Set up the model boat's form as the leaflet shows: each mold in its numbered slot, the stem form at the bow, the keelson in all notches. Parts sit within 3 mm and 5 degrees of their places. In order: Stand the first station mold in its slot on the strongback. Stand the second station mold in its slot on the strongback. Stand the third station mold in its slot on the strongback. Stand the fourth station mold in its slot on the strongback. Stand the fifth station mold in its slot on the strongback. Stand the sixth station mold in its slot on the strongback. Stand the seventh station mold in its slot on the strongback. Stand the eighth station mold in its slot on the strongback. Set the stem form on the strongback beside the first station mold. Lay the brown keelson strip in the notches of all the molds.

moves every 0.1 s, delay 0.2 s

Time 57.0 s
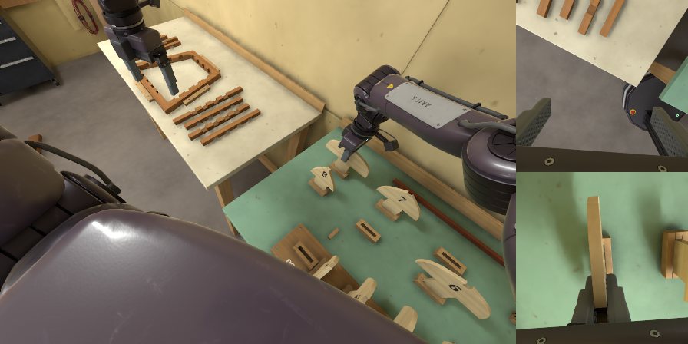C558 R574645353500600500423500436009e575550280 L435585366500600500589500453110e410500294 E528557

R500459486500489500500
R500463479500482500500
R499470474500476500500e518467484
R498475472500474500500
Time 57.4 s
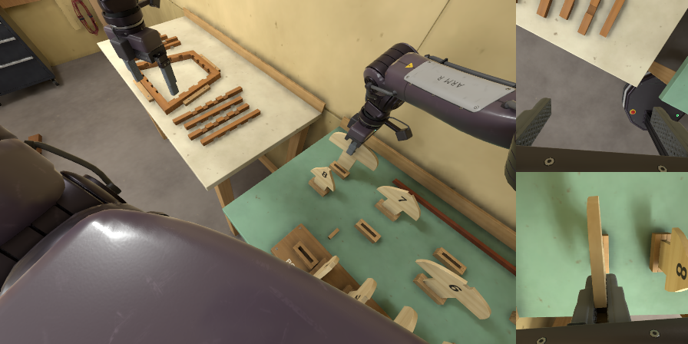C558 R574629350500600501431501428009e583537275 L435585366500600500589500453110e410500294 E528557

R498479471499473501500
R498482470499473501500
R498483469500473500500
R499485467500473500500
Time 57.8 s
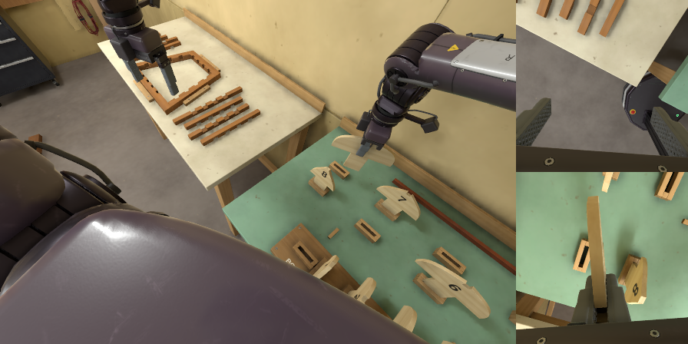C558 R573618336500600500471500404009e592524266 L435585366500600500589500453110e410500294 E528557

R499486466500474500500
R498488466499474500500
R498489467499474500500e507483479
R499489467500474500500
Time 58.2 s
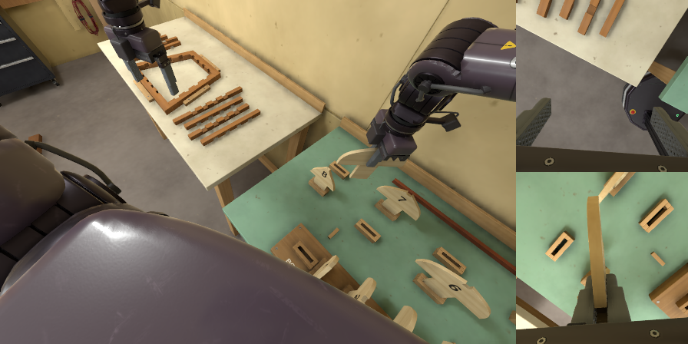C558 R572612322500600501512500401009e599516256 L434585366500600500589500453110e410500294 E528557

R499489466500473500500
R498490465499473500500
R498490466499474500500
R499490466500474501500
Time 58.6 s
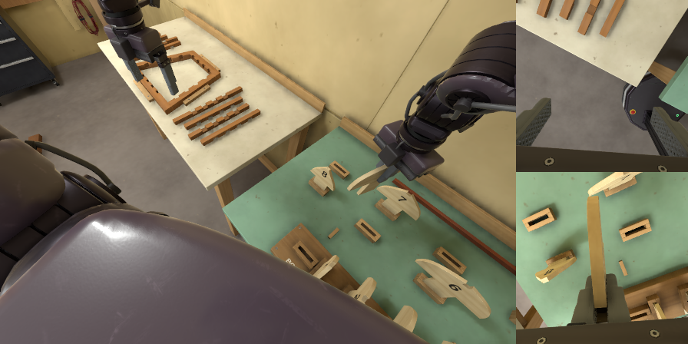C558 R572608310500600501547500412009e603509244 L434585366500600500589500453110e410500294 E528557

R499489465500474501500e506489473
R498489463500475500500e504489472
R498489461500477500500e505494470
R498490467499485500500e509503476
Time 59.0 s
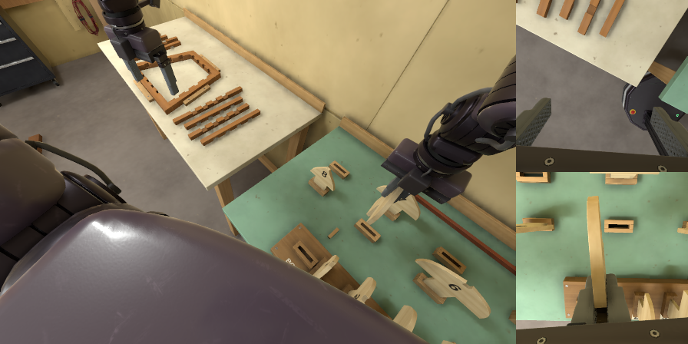C558 R571604295499600501578501437009e607505231 L434585366500600500589500453110e410500295 E528557

R499492476499493500500e511509485
R500496487e507506494
hold
hold
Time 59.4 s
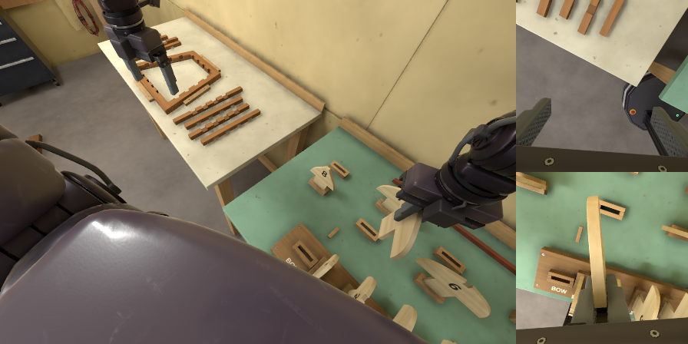C558 R570600283500600500589501454009e611507223 L434585366500600500589500453110e411500295 E528557

hold
hold
hold
B498498496
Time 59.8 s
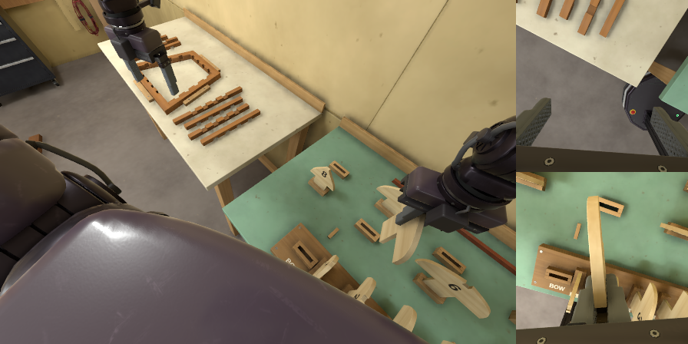C558 R570600282500600500589500454008e611507222 L434585366500600500589500453110e410500295 E528557

B492492485
B483484469
B474477454
R504499492 B467472443
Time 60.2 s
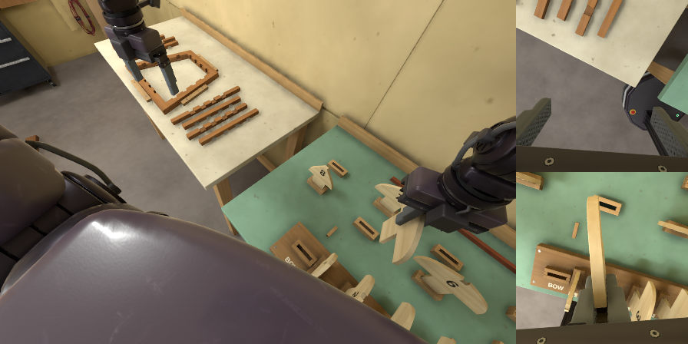C558 R571600282500600499589500454008e612507217 L435586366500600499589499453110e413500292 E528557

B463468437
B462467434
B463468435
B467472441
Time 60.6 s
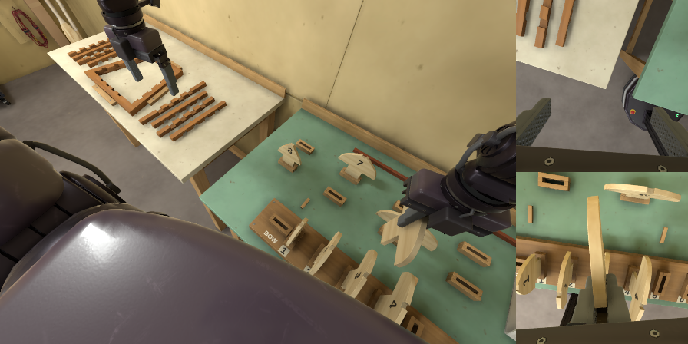C558 R570600282499600500589501454008e611507216 L435584366500600500588500453110e412500294 E528557

B472476450
B479482463
B488489478
hold
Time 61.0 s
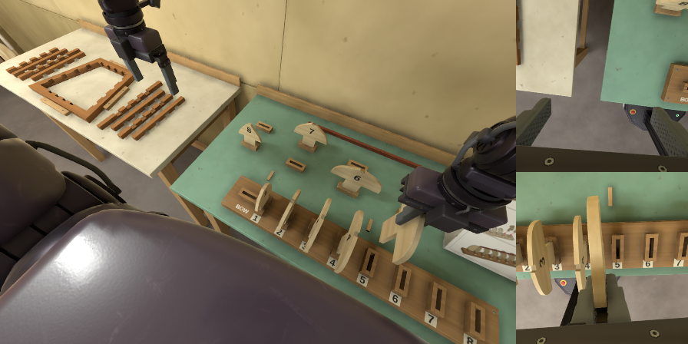C558 R570600283499600500589501454008e610507221 L434585367500600500589500453110e411500296 E528557

hold
hold
hold
hold
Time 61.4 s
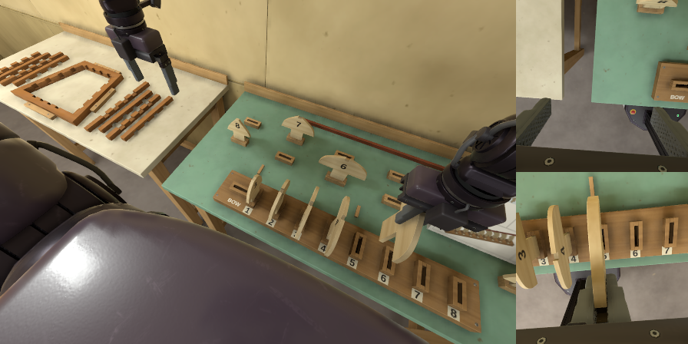C558 R570600283499600500589500454008e610507223 L434585367500600500589500453110e411500296 E528557

hold
hold
hold
hold
